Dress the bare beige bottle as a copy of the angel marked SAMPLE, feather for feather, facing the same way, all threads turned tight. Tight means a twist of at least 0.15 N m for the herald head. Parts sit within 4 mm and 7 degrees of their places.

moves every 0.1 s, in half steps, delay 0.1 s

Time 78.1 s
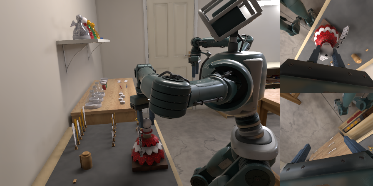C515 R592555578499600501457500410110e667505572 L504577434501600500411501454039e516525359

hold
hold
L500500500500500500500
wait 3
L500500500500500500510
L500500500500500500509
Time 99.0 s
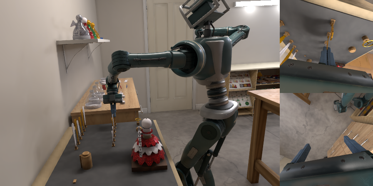C515 R616538646500600501436500423110e687488621 L458597515504588453600500509001e479514478

L505418488511500501500
L509408471524500503500
L517414447531500502500
L522428429530502500500
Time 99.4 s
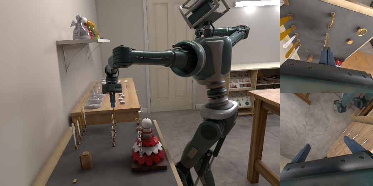C515 R616538646500600501436500423110e687488621 L459580513503592461600500509001e483509466

L526444415528502502500
L528456408528502502500
L529468404528500502500
L529474401530500500500
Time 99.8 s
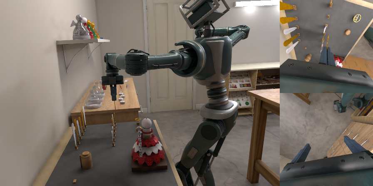C515 R616538646499600501436500423110e687488621 L464567496501598483600500507001e499516439

L529482401530502500500
L531488400528502502500e616560444
L531492400528502502500e617534454
L531494397528500502500e617508462
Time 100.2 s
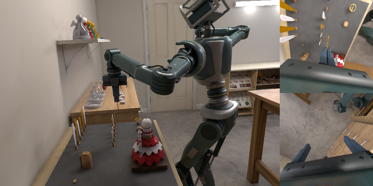C515 R616538646499600501436500423110e687488621 L471563475500600505600500506001e523530423

L531498397528500502500e613492471
L531502397528502502500e605476479
L531506397528502502500e588480488
L531508400528502502500e567496496
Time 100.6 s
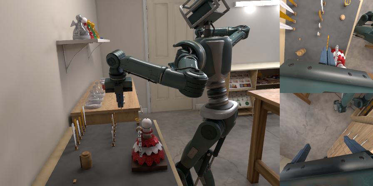C515 R616538646499600501436500423110e687488621 L478562453499596527600499506001e548530416

L531512403528502502500e552492499
L531516400525502501500e538492501
L531520397517500501500e523476498
L533526396e511474498
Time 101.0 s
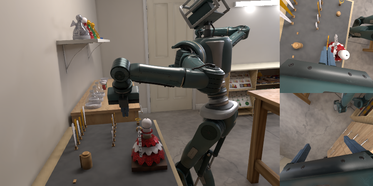C515 R616538646499600501436500423110e687488621 L484565432498588547600500505001e559528416

L534532397e503472497
L532536398e493482498
L532542398
L532548407
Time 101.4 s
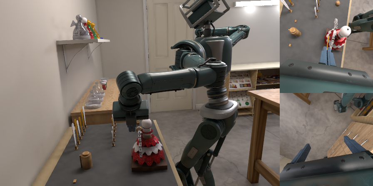C515 R616538646499600501436500423110e687488621 L491571409497587550600500505001e560523415

L529558428
L524564452
L513544475
hold
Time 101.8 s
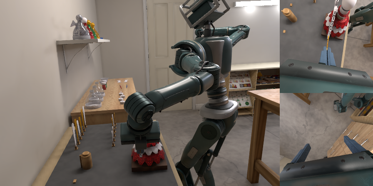C515 R616538646499600501436500423110e687488621 L498582394497587550600500505001e555526416

hold
hold
hold
L498504504
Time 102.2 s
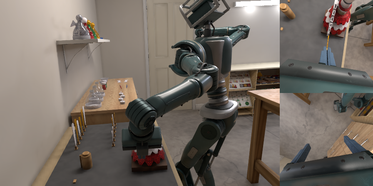C515 R616538646499600501436500423110e687488621 L498584393498587549600500505001e555527416

L498506507501498501500
L497508508
L497508508
L498508510
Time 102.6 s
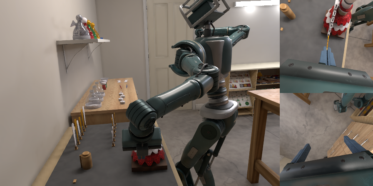C515 R616538646499600501436500423110e687488621 L498585394497587550600501506001e556527416

L501506510
L501506510
L498506510
L498506510
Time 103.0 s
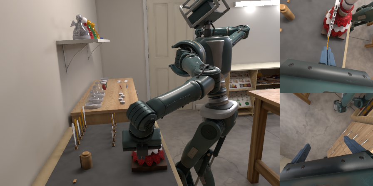C515 R616538646499600501436500423110e687488621 L498587396497587550600501506001e557528416

L500506508
L500506508
L500504506
L500500500
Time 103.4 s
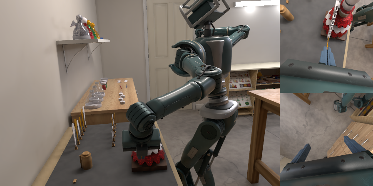C515 R616538646499600501436500423110e687488621 L498588398497587550600500505001e558529416

hold
hold
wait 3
L500500500500500500513
hold
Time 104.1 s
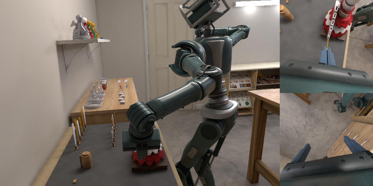C515 R616538646499600501436500423110e687488621 L498588398497587550600500506001e558529416

hold
hold
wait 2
L501478489
L497458481500498500506
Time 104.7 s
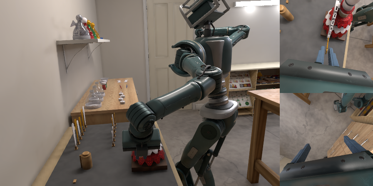C515 R616538646499600501436500423110e687488621 L498588398497587550600500506013e558529416

L477444499492498500500
L455444527483500499500
L438456556479500497500
L434474573479500497500e492480500
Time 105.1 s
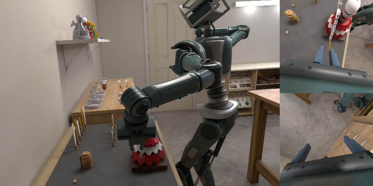C515 R616538646499600501436500423110e687488621 L493577398497590544600501506019e557522415

L432486580480500499500e477486499
L431490581480498499500e470484500
L432494583480498499500e457486501
L433496584480500499500
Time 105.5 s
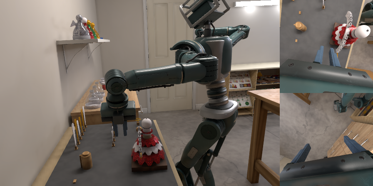C515 R616538646500600501436500423110e687488621 L479574414498595530600500507019e553518415

L433498584480500499500
L433500581479498500500
L433502581479498500500e421494517
L433504584479498497500e414502524
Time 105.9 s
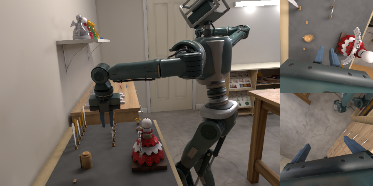C515 R616538646500600501436500423110e687488621 L464573432499599515600500507019e540514417

L433504584479500497500
L435506583479500500500
L435508583479498500500
L435508583480498499500
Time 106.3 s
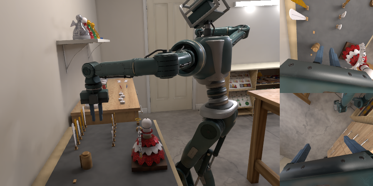C515 R616538646500600501436500423110e687487621 L450574449500600499600500508019e520515423

L433510581480500499500
L433512581479500497500
L433514581477500499500
L435518583479500500500
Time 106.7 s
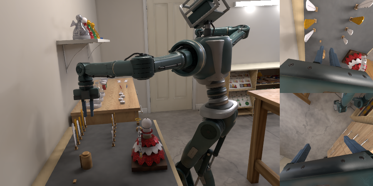C515 R616538646500600501436500423110e687487621 L436576467502599483600499509019e500518438

L435522580479500500500
L435528574479498500500
L442540561480498499500
L452550546480500499500
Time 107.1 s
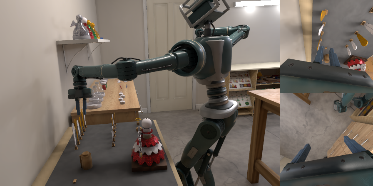C515 R616538646499600501436500423110e687487621 L422581484503595468600500509019e484523461

L472536523
hold
hold
L499500499
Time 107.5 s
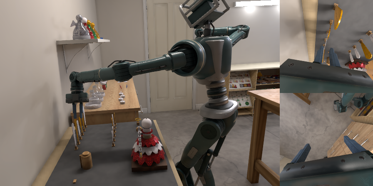C515 R616538646500600501436500423110e687487621 L416588490504592460600500510019e479527477

hold
hold
L500516494
L501530489
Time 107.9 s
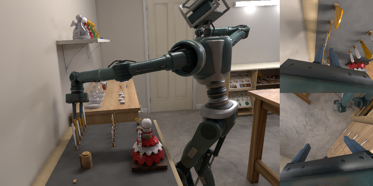C515 R616538646500600501436500423110e687487621 L416588490504592460600500509019e479527477

L501538486
L499536487
L500522492
L500508497
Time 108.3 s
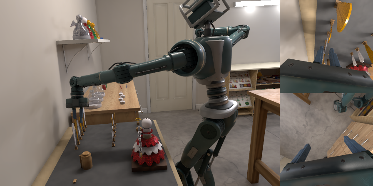C515 R616538646500600501436500423110e687487621 L416595487504592460600500510019e480529477

hold
L500500500500500500480
hold
hold
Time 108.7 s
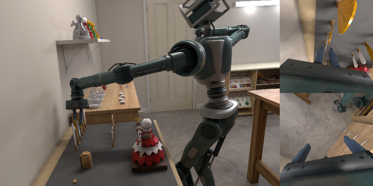C515 R616538646499600501436500423110e687487621 L416596487504592460600500509013e480530477

hold
hold
hold
L500480500
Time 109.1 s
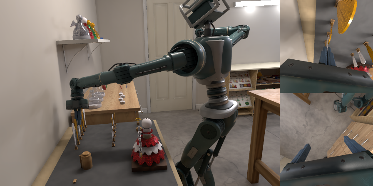C515 R616538646499600501436500423110e687487621 L416596487504592460600500509001e480530477

L500460500
L500442500
L506436497
L529434485507500502500
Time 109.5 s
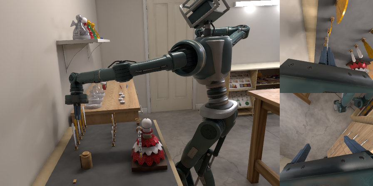C515 R616538646500600501436500423110e687487621 L416587487504592460600500509001e480527475

L557440468515500502500
L578454452520500501500
L585470448518502500500
L587480444518502500500
